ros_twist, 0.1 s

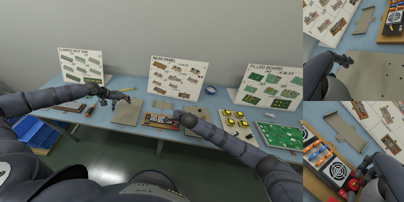R 486 -72 830, 0 0 -100, 98 18 0, 16, tips 17 25 107, 17 67 108, 6 44 66, -10 42 59, -21 41 53. L 501 295 893, 0 0 -100, -72 69 0, 96, tips 15 12 123, 23 -106 124, 6 -106 125, -10 -40 66, -22 -39 59. Base. Camera 127 15 1426, 64 13 -76, 19 -98 0

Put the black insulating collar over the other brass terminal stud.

right_twist: {linear: {x: -0.001, y: 0.000, z: 0.023}, angular: {x: 0.00, y: 0.00, z: 0.00}}
right_gripper: {position: 0.017}
right_thumb: {thumb_x: 0.000, thumb_y: 0.000, thumb_z: 0.000}
right_index: {index_x: 0.000, index_y: 0.000, index_z: 0.000}
right_middle: {middle_x: 0.000, middle_y: 0.000, middle_z: 0.016}
right_ring: {ring_x: -0.005, ring_y: -0.001, ring_z: 0.014}
right_little: {little_x: 0.000, little_y: 0.000, little_z: 0.000}
left_twist: {linear: {x: 0.000, y: 0.000, z: 0.000}, angular: {x: 0.00, y: 0.00, z: 0.00}}
left_gripper: {position: 0.096}
left_thumb: {thumb_x: 0.000, thumb_y: 0.000, thumb_z: 0.000}
left_index: {index_x: 0.000, index_y: 0.000, index_z: 0.000}
left_middle: {middle_x: 0.000, middle_y: 0.000, middle_z: 0.000}
left_ring: {ring_x: 0.000, ring_y: 0.000, ring_z: 0.000}
left_little: {little_x: 0.000, little_y: 0.000, little_z: 0.000}
cmd_vel: {linear: {x: 0.000, y: 0.000}, angular: {z: 0.00}}
